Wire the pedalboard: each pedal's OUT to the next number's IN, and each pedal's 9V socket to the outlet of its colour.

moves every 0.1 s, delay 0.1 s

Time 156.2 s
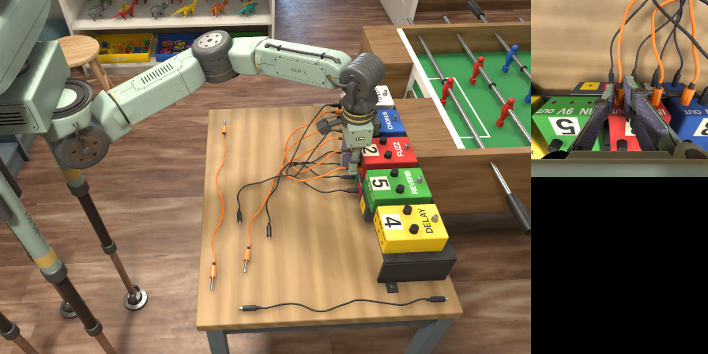C547 R550684433506600501495500600013e471641479

R504499500500500499500
R500499500500500500500
R499500500500500500500
hold
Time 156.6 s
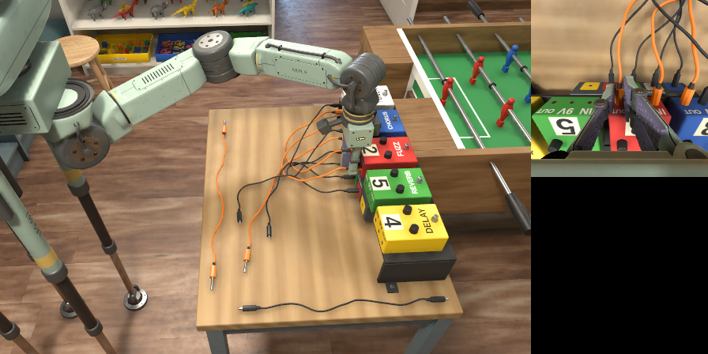C547 R550684433506600501494500600013e471641479

hold
hold
R499500500500501501510
R499500500500501501506
R500500500500500500500
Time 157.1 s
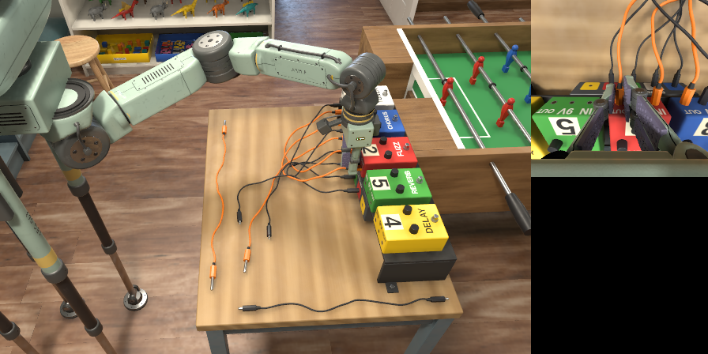C547 R550684433505600500495500600019e472641479

hold
R499497500
R493483497e496489501
R485470491500501500517e494482501
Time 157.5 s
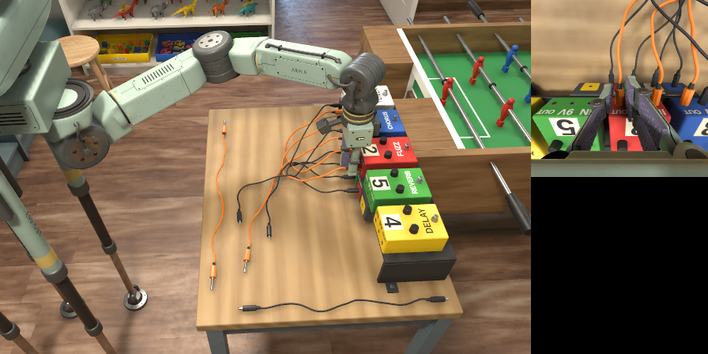C547 R550683433505600500495500600019e471639479

R479473480500509500500e495486500
R477485472500517500500e498493499
R477494469500524501500e500498498
R479498470500529501500e503503497
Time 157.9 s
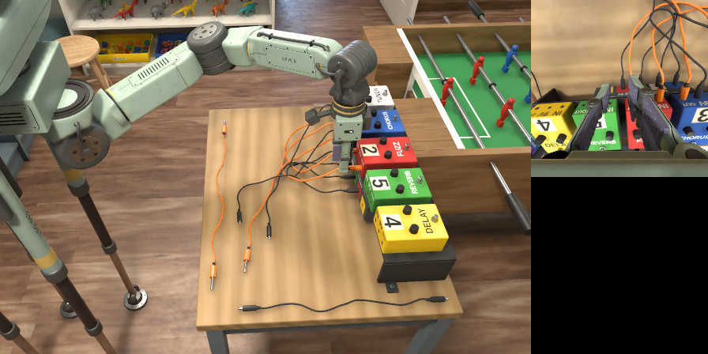C547 R541673423506600500512500599035e470635479

R480500470499531500500e504504497
R481501471499531500500e504503496
R481500471500531500500
R481500472500530501500
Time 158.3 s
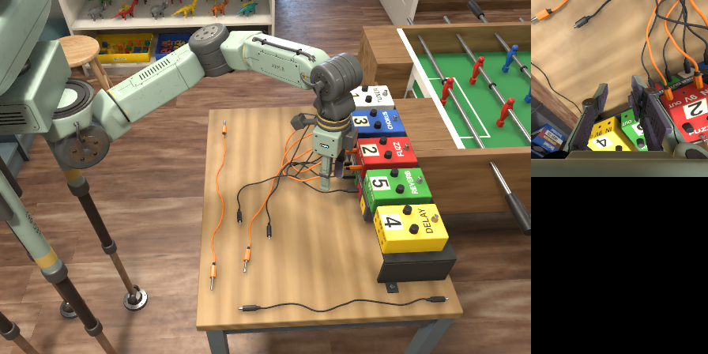C547 R532673411505600497555500583036e471636477

R481500472500531501500
R480500471500531500500e507503489
R480500471500531500500e506502489
R481500472500530500500e504495489
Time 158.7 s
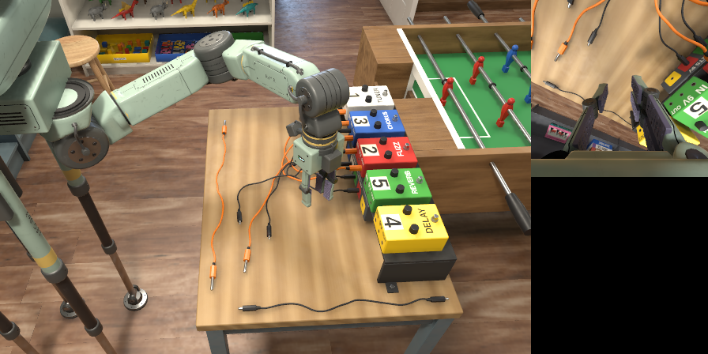C547 R523673397503600496589499545036e474638472

R481500472500531501500e503490488
R481500472500531501500e505494486
R480500471499531500500e507500484
R480500471499530500500
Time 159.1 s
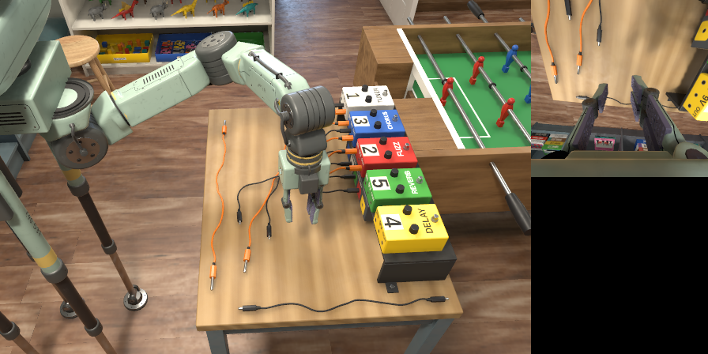C547 R514673384500600495600500499036e477636466

R481500472500530500500
R481500472500530500500
R480500471500531500500e507501479
R480500472500531500500e503489480
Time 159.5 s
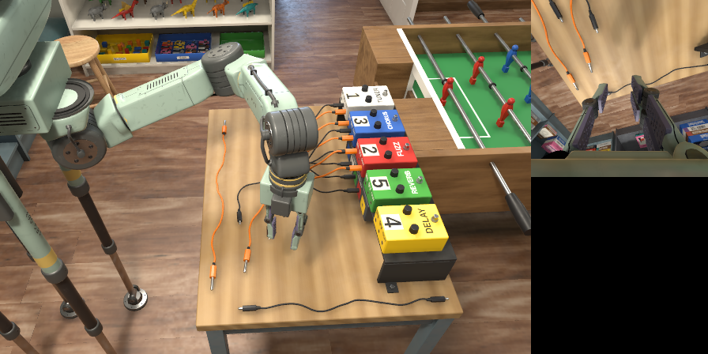C547 R507673374498600495592500461036e480638457

R480503472500531500500e503490479
R482507473500531500500e505500479
R485516477500530501500e507511481
R488523482499530501500e507516486
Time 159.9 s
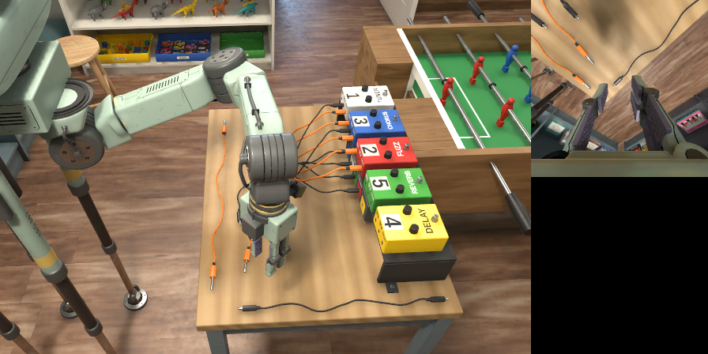C547 R499675362496600497564500423036e482637448

R492529489499531500500
R496533495500531500500
R499534499500529500500
R500533500500526500500e503520501
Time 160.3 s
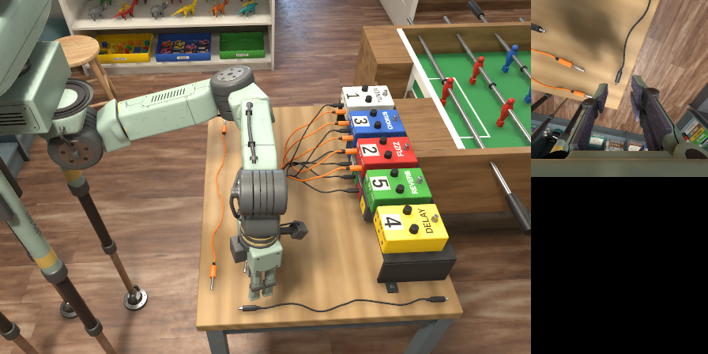C547 R496688357495600499523500403036e485647445

R500530500500516500500e502515501
R500526500e501513504
R500515500
hold
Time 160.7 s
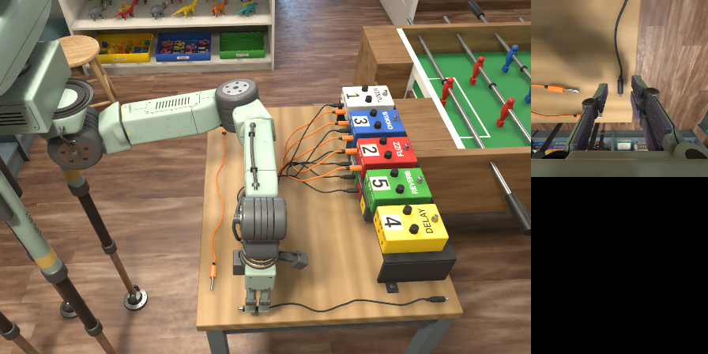C547 R496701358494600500504500400036e486652446

hold
hold
hold
R498506499500500500485
R497512498
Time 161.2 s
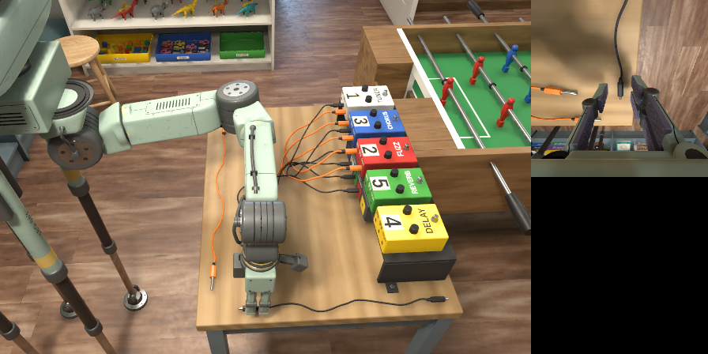C547 R496701357495600500504500400036e486653446

R498514499500499500500
R499512500
R499511500
R500509500
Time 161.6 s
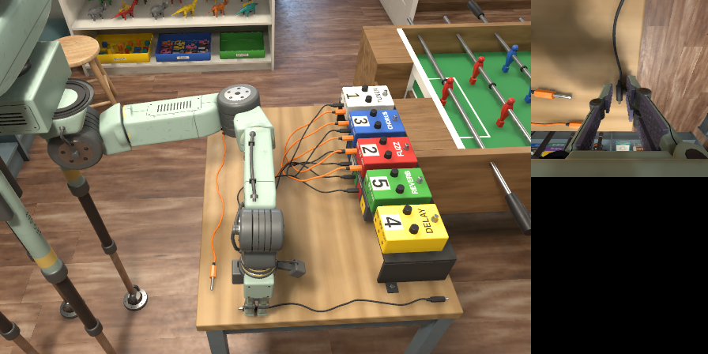C547 R495707357495600500505500400021e486656446

hold
R500501500
R500500500499500500479
hold
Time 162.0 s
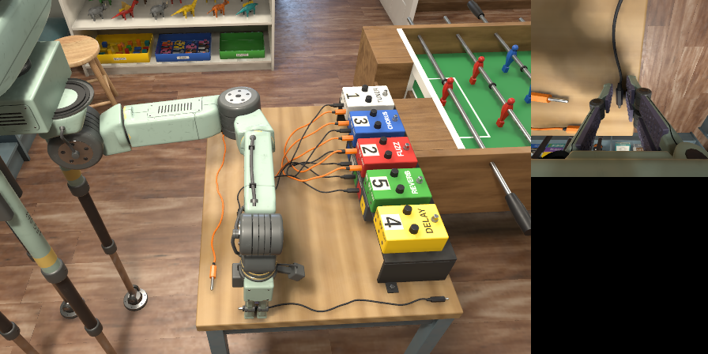C547 R495708357495600500505500400021e486657446

hold
hold
hold
hold
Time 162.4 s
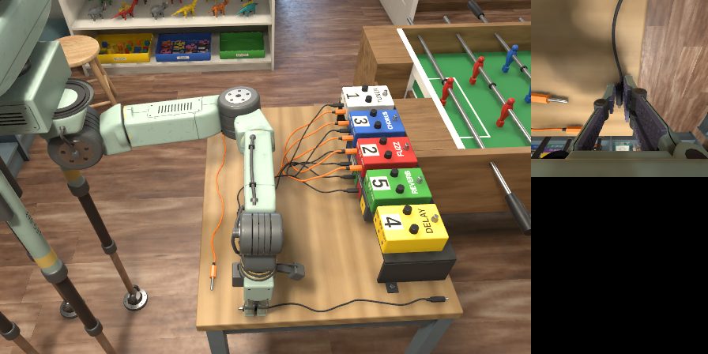C547 R495708357495600499505499400011e486657447

hold
hold
R494483500500498500500
R485469501500493500500e498479502
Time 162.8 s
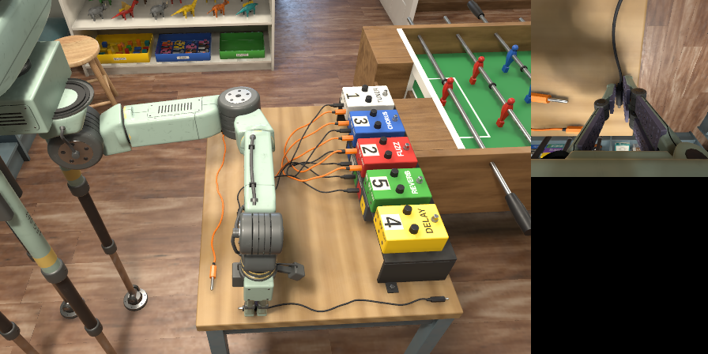C547 R494708357494600499506500400011e486656447

R469473502501483500500
R454486503501473500500
R448496503500470500500
R446499503500469501500e498489503
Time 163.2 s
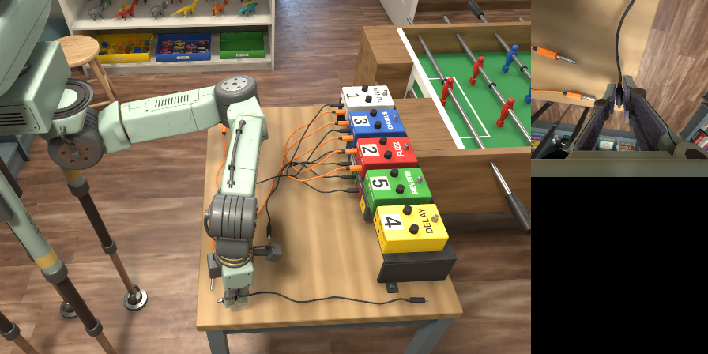C547 R476698358496600498539499408011e485649449

R444500503500468501500e498486500
R448499507500468501500e497485499
R460495520500468501500e494485514
R477491535500468502500e489487534
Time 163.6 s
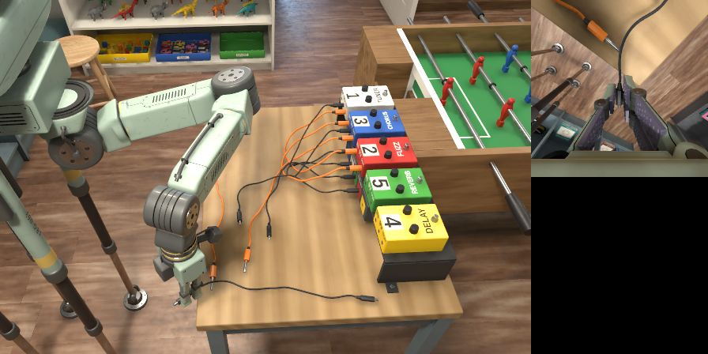C547 R455697362498600496578499437011e483642451

R499489543500469502500e483490550
R515488548500468501500
R523487549500468501500
R525487549501467500500
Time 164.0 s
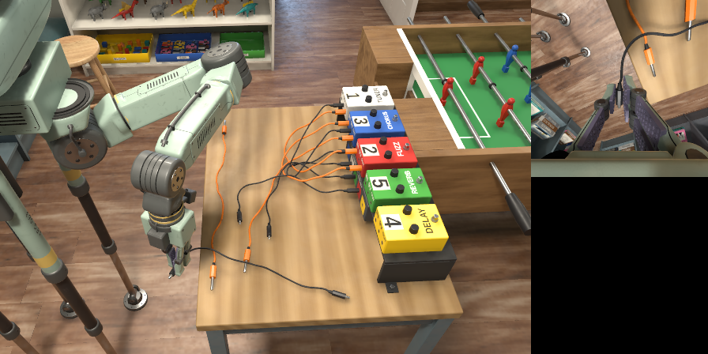C547 R458692382499600494598500478011e473639475

R526487548501468500500e464493551
R528487546501468500500
R534487541500468500500
R541487534501468500500
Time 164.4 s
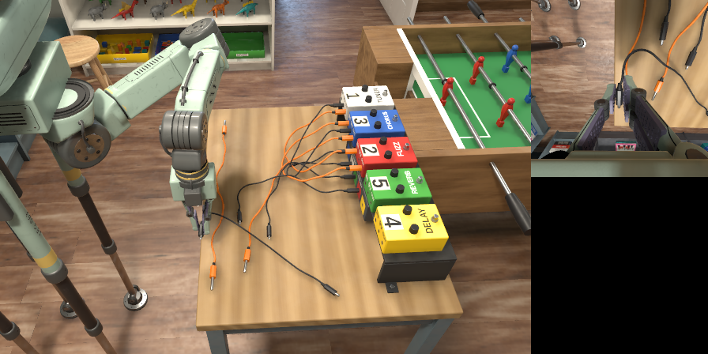C547 R469687399501600494598500521011e458638494

R547489523501469500500e487488508
R553490515501468500500e496485498
R555491510500468499500e502486492
R555491508500468499500e506487488
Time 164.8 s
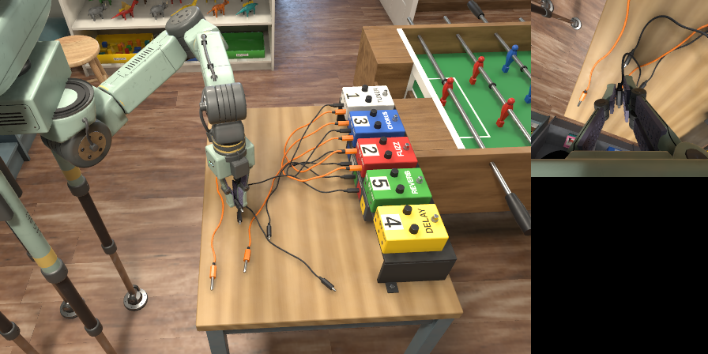C547 R492682409503600496573501568011e456632495

R553491507500469499500e509488485
R555491507501468499500e512489482
R554492507501469499500e513490480
R554492507500469499500e514491478
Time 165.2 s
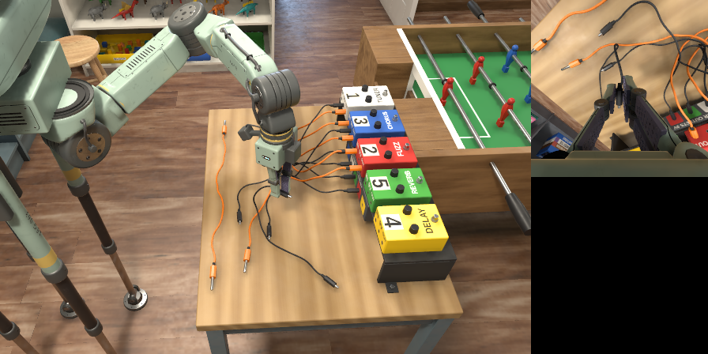C547 R512679412504600498540501592011e461628487

R555491507500469499500e516493475
R555494507501470499500e518497472
R551509506501482498500e520507475
R546525505500494498500e520517480
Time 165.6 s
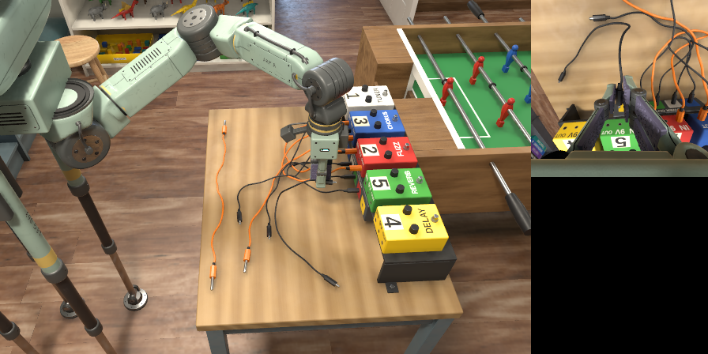C547 R535676416504600500497500600011e468628476

R532540503500499499500e515523490
R515548501e509523499
R506542499
R502530499
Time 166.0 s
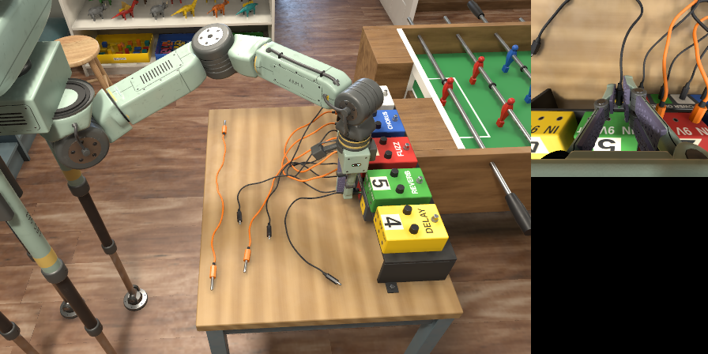C547 R547695417505600500494500600011e473637474

R501517499
hold
hold
hold
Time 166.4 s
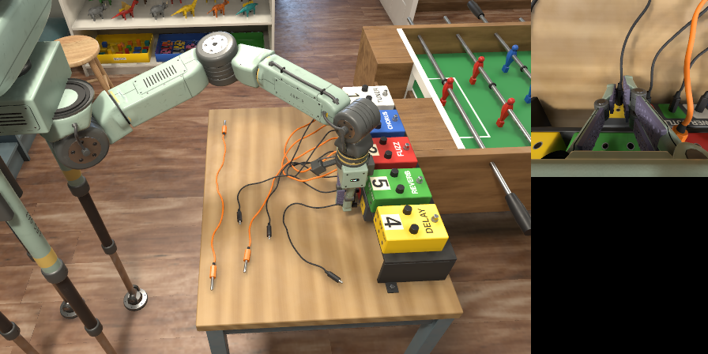C547 R547699417505600500494500600011e474639474

hold
R502500500
R504500500
R505500500
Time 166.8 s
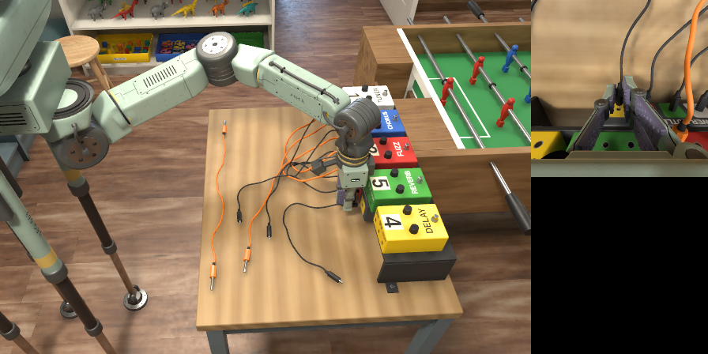C547 R548699417505600500495500600011e474639473

R506500500
R507500500500500499500
R509500500500500498500
R511500501500500497500
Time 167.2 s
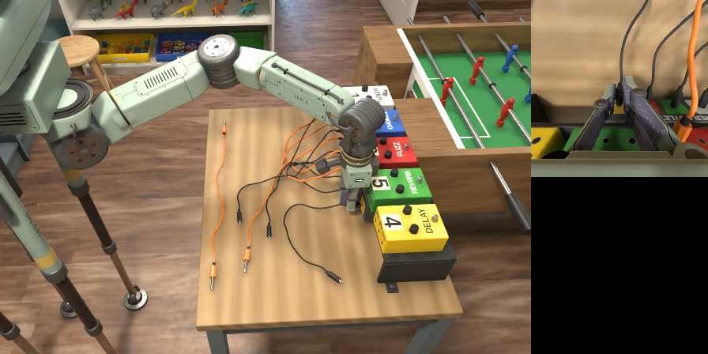C547 R550699417505600500495500600011e475640472

R512500501500500496500
R510500501500500496500
hold
hold
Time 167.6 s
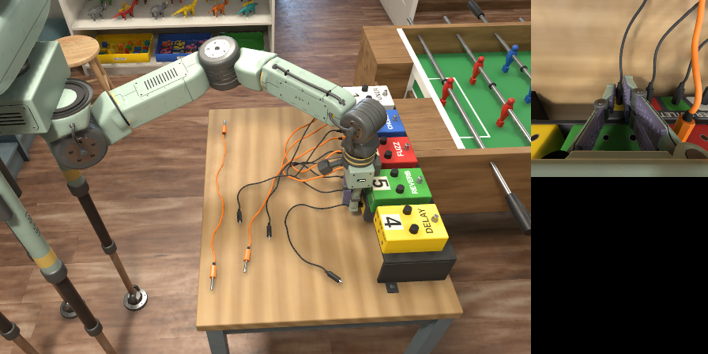C547 R551699417506600500495500600011e476641471

hold
R503500501500500499500
R500500500500500500500e498496501
R499500500
R499500500500500500500
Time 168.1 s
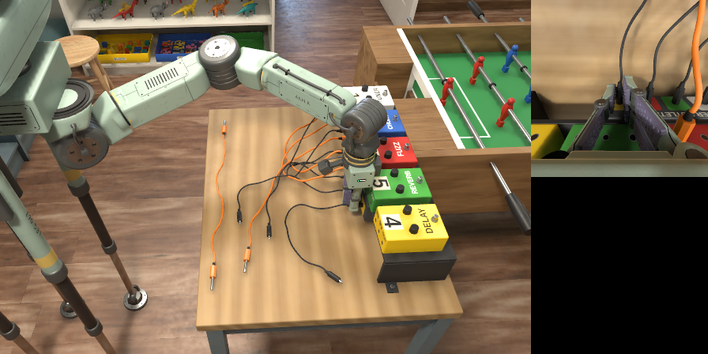C547 R551699417506600500495500600011e475640471

hold
hold
R499500500500500501510
R499500500500500501506
hold
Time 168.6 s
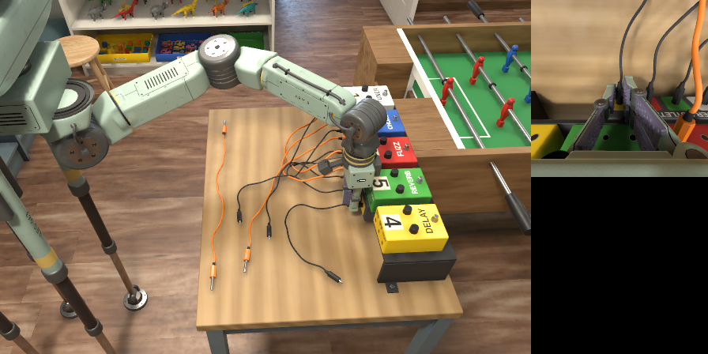C547 R551699417505600500495500600017e475640471

hold
R499489500
R497470500
R491452499e492476500
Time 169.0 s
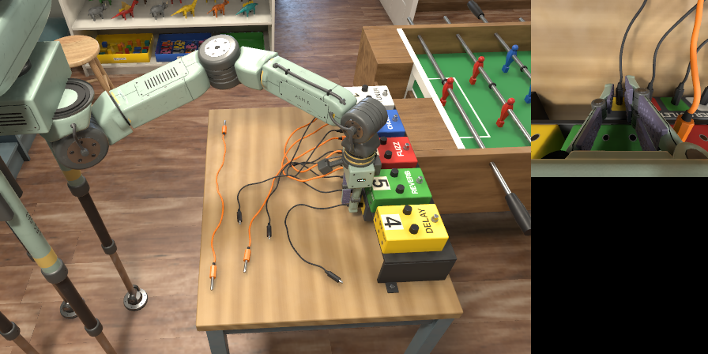C547 R550696417505600500495500600017e475637471

R482444498e488470502
R472452496500505500519e485473508
R464472495500513500500e483483517
R460488494500522501500e484492521
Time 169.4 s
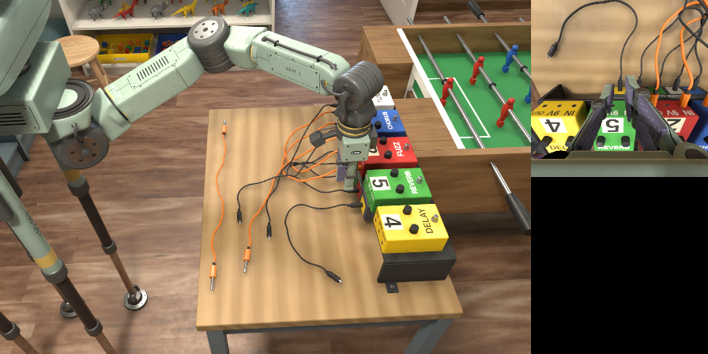C547 R541675416506600500500500600019e469627475

R459496493500529501500e486499521
R461500493500532501500e488504519
R462501493500532501500e490506517
R462502493500533501500e491507516
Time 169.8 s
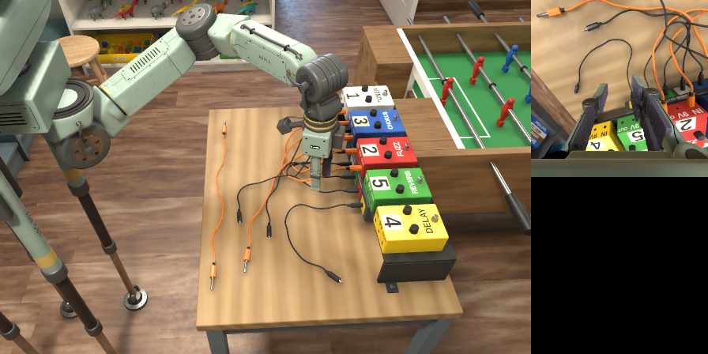C547 R524673413506600498541499591036e463627483

R462502493500533501500e493509515
R464508494500533501500e495513514
R468516495500533501500e497517513
R476525495500532501500e500522511
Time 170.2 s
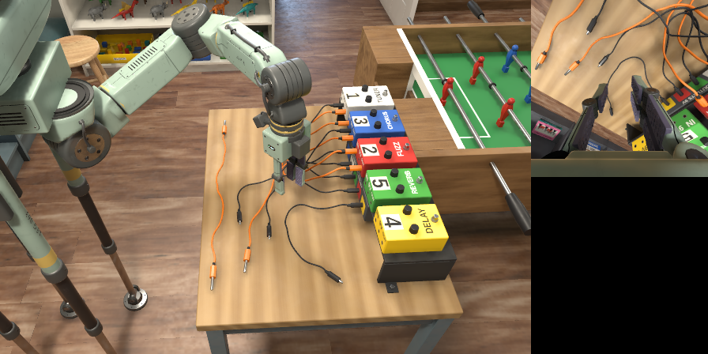C547 R508675410504600496579499561036e460632490

R485532497500532501500e504526507
R493537498500532501500e506530505
R497539499500532501500e506529503
R499537500500526500500e504526503
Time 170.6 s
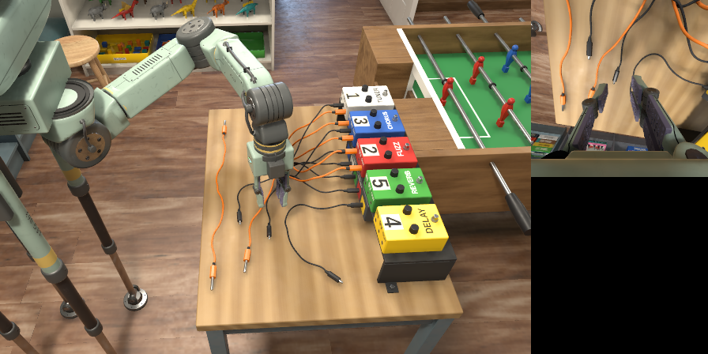C547 R503689409501600495599500517036e462644492

R500531500e501519504
R500521500e501511501
R500510500500500500500e500505501
hold
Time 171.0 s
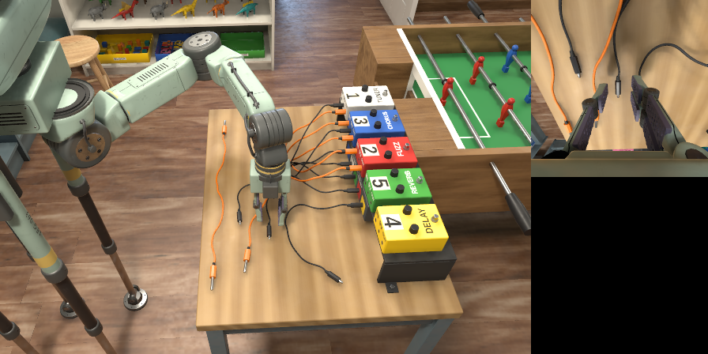C547 R503701409500600495600500500036e463649493

hold
hold
R499511499500500500485
R498521497
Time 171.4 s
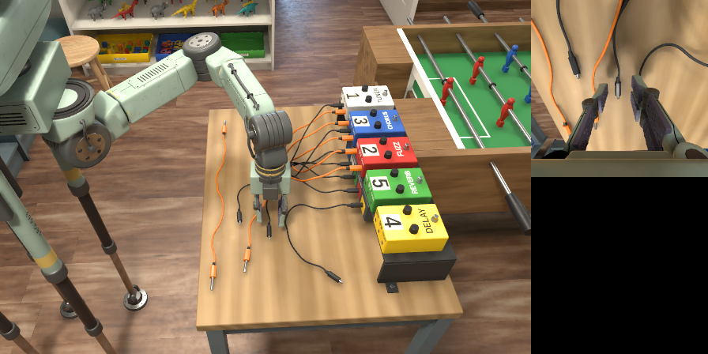C547 R502704409500600495600500500034e463650493

R498520498
R499511499
R500504500
R500501500
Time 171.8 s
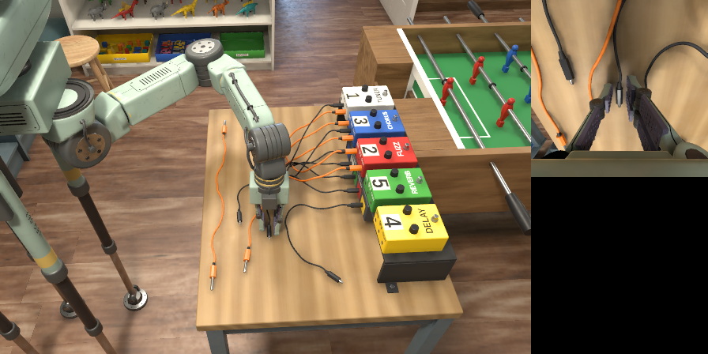C547 R502708408500600495600500500021e463654493

hold
R500500500500500500479
hold
hold
hold
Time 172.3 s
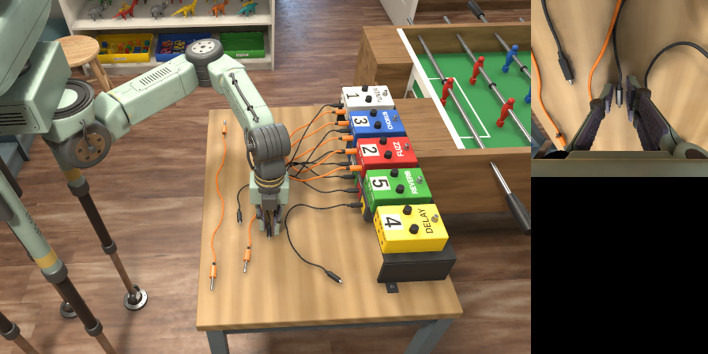C547 R502708408500600495600500500014e463654493

hold
hold
hold
hold
